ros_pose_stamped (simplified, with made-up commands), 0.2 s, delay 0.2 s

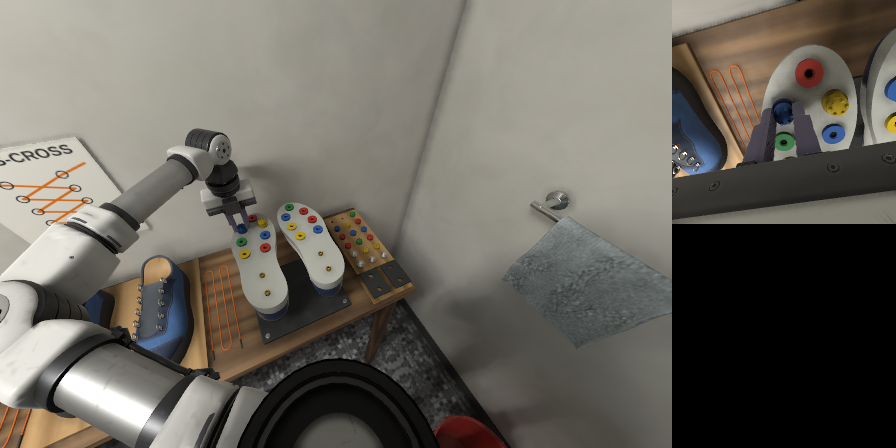R 689 265 174, 0 0 -100, 45 -90 0, 19. Base. Camera 251 2 636, 70 1 -72, 2 -100 0
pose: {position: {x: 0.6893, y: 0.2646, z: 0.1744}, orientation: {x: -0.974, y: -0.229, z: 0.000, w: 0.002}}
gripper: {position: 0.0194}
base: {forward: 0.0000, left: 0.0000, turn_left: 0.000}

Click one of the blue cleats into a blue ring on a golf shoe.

pose: {position: {x: 0.6891, y: 0.2645, z: 0.1605}, orientation: {x: -0.974, y: -0.229, z: 0.000, w: 0.001}}
gripper: {position: 0.0001}
base: {forward: -0.0002, left: 0.0000, turn_left: 0.000}
